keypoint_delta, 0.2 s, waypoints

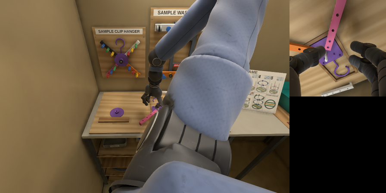R 52 611 692, -2 98 20, -86 -12 50, 47, tips 0 -35 177, 15 33 178, -15 34 178. Base. Head -70 37. Camera 1551, 0 62 79, 100 0 0

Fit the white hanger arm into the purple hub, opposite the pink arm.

R537504527498494549477486519t500500500i500501500m500501500 B500500500 E500500
